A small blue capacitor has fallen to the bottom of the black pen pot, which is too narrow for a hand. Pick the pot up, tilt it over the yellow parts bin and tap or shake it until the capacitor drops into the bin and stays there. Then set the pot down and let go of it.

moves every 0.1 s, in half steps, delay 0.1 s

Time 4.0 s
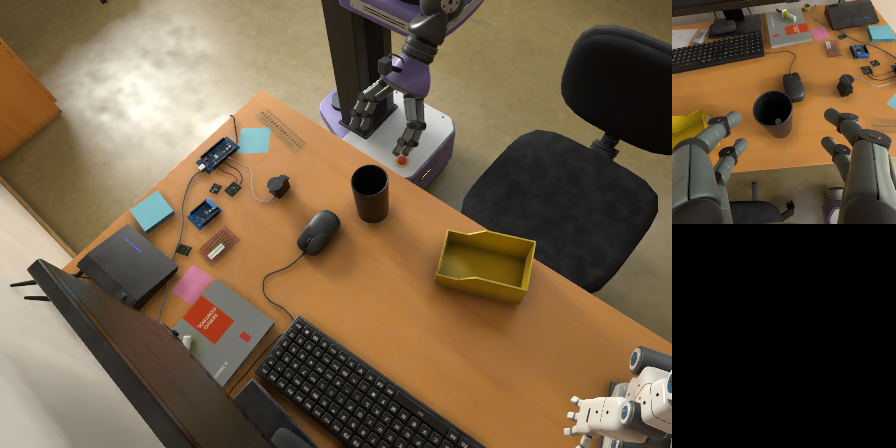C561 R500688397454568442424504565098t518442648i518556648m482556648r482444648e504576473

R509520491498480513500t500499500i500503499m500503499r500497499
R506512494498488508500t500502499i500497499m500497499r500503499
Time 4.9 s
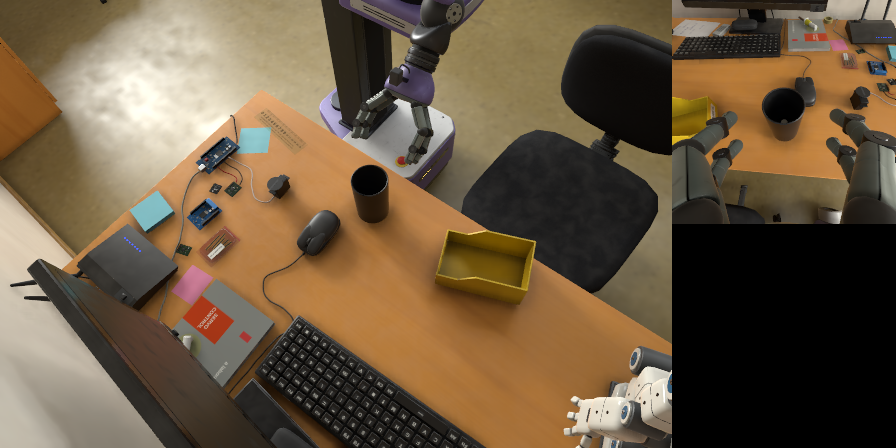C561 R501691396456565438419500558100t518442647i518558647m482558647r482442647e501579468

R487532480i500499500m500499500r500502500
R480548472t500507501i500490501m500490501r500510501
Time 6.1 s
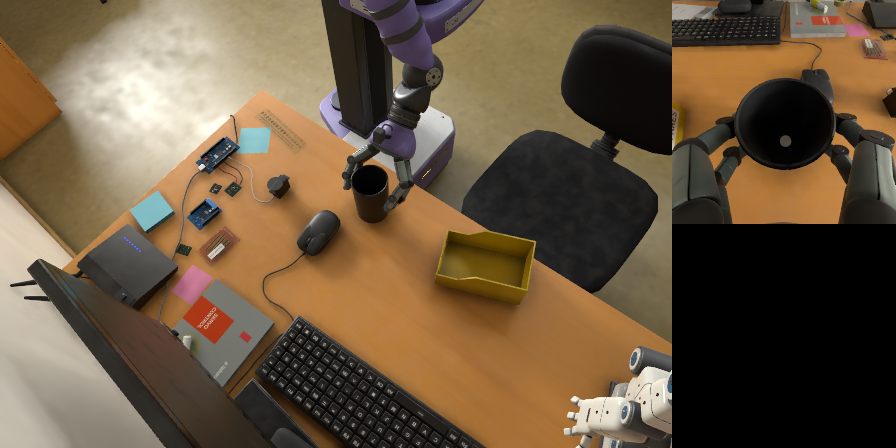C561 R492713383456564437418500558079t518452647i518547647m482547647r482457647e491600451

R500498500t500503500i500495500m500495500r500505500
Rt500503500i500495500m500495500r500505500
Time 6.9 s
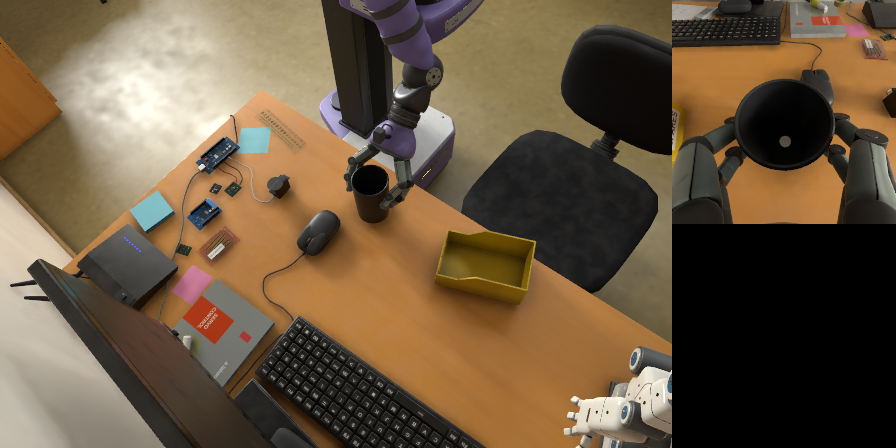C561 R492713383456564437418500558063t518462647i518541647m482544647r482460646e491600452

R500490500t500511498i500481497m500481498r500518498
R500478500t500520495i500467492m500467493r500531493
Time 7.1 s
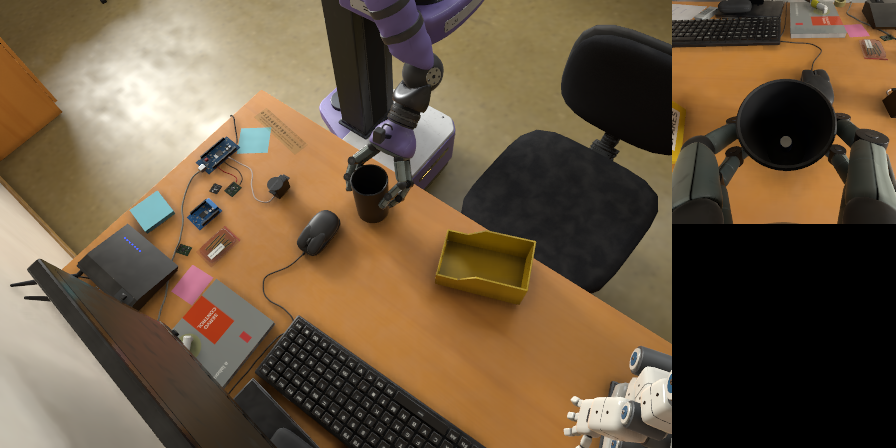C561 R492712383456564437418500558061t518463647i518540647m482543647r482461646e491599452

R501464502t500526492i500461488m500461489r500538488
R501446502t500525493
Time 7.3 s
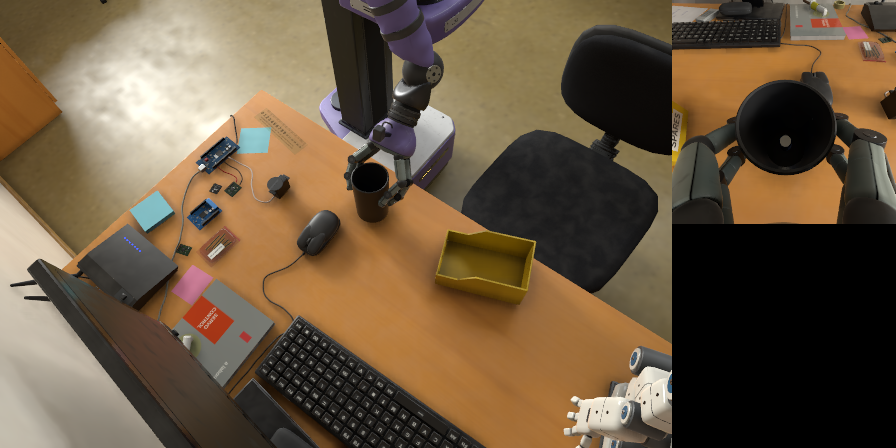C561 R492709383456564437418500558057t518465646i518538646m482541647r482462646e492596454

R498434501e516448541
R500432500t500523494e517450543
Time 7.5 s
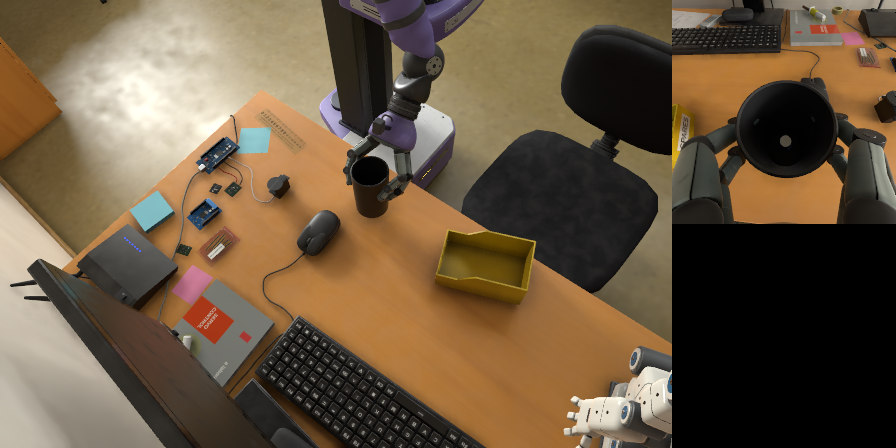C561 R492703383456564437418500558056t519466646i518538646m482541647r482463646e494590459

R500436500e521454541
R500450500
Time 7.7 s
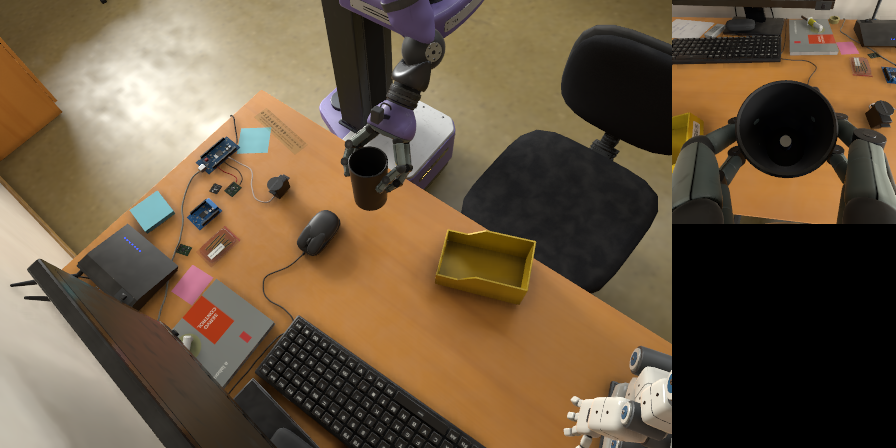C561 R492695383456564437418500558056t519466646i518538646m482541647r482463646e496585463

R500466500
R499482498
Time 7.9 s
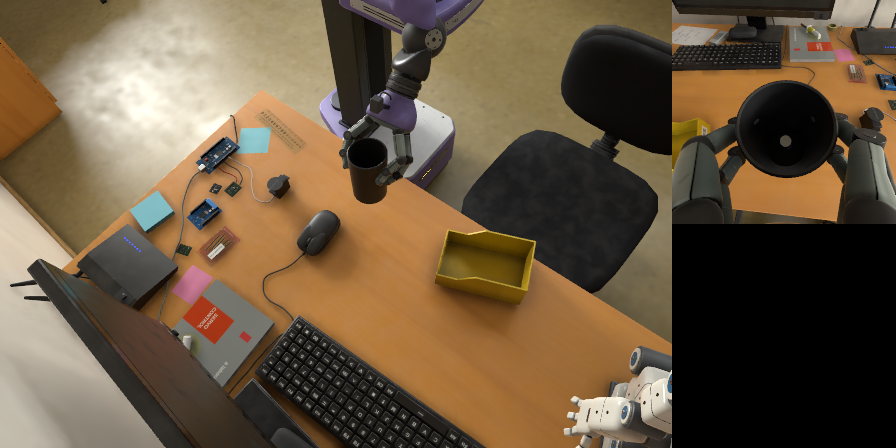C561 R492690383456564437418500558056t519466646i518538646m482541647r482463646e498582466

hold
hold
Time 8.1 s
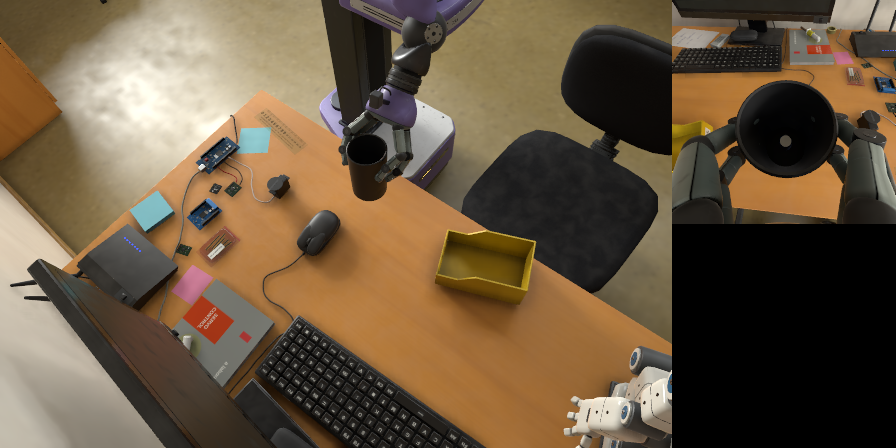C561 R492689383456564437418500558056t519466646i518538646m482541647r482463646e499581467

R502500499
R510500492496504497500
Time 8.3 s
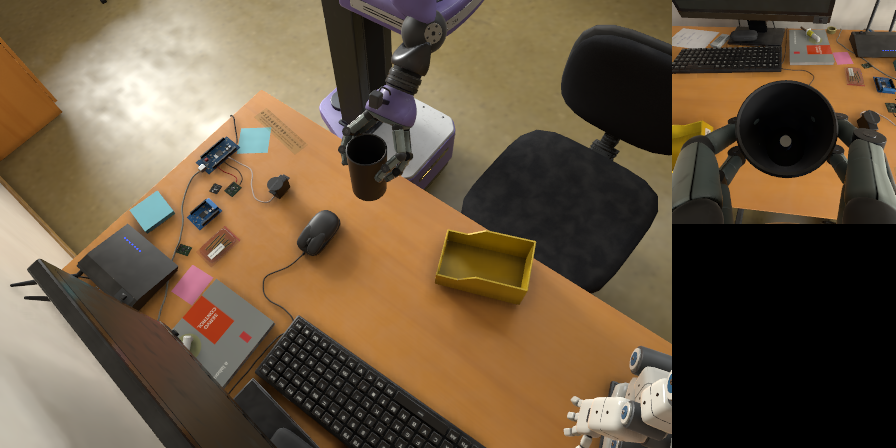C561 R492689382456564437418500558056t519466646i518538646m482541647r482463646e499582466

R520500482491508496500
R535502464485510497500
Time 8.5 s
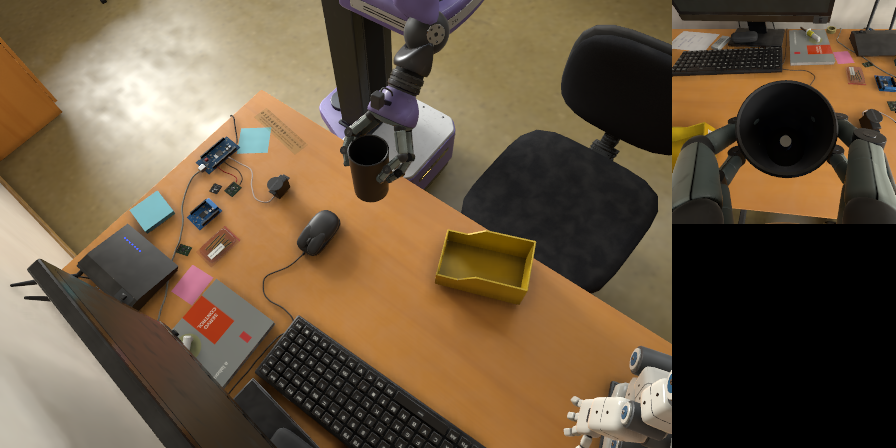C561 R494689381455563437420503560056t519466646i518538646m482541647r482463646e499583464

R551502448477514497500e512538448
R565502436472516495500e519552435
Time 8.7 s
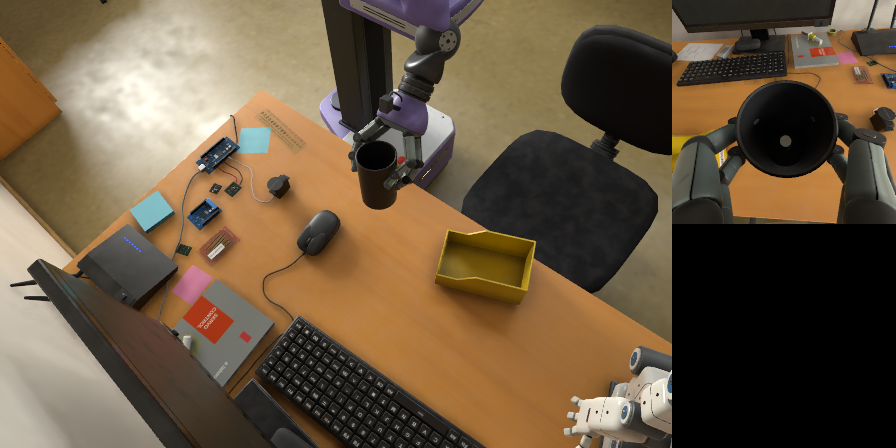C561 R499689375453559434423510563056t519466646i518538646m482541647r482463646e501587459

R572502428468516492500e532558430
R577502425466516492500e541564429
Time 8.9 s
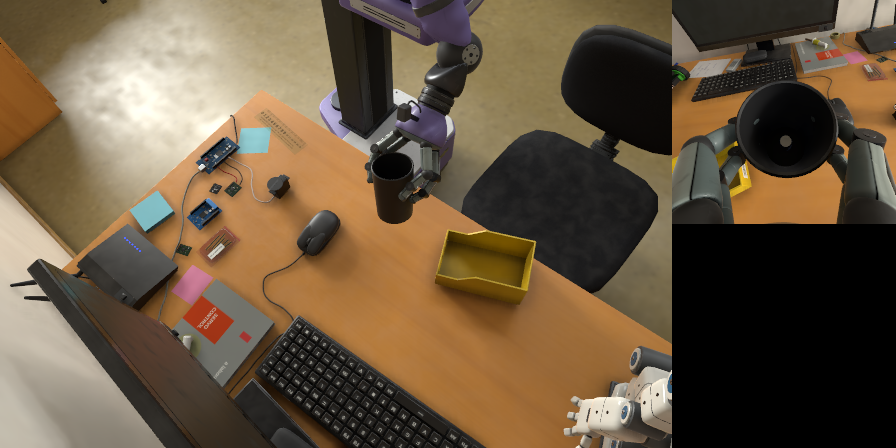C561 R509689365449550430429522567056t519466646i518538646m482541647r482463646e504593451

R577502425464516493500e547568433
R575504426465514494500e553572439
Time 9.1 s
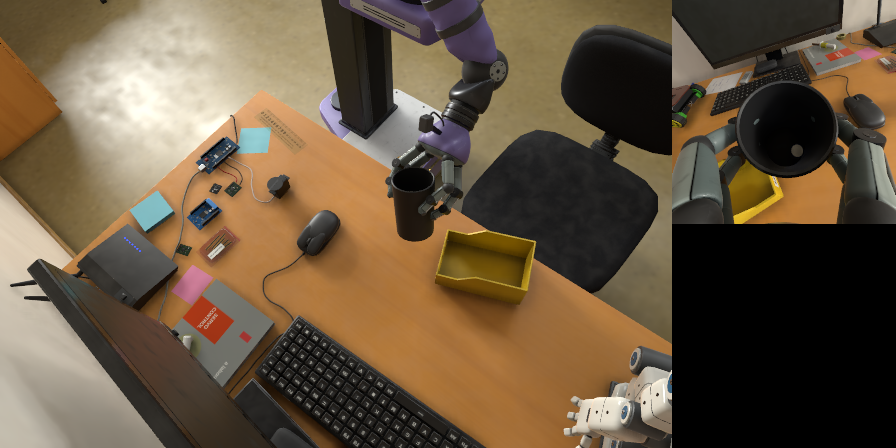C561 R516689358447544428433531568056t519466646i518538646m482541647r482463646e509601443

R577504425466512492500e558574445
R574502424466512492500e561576450
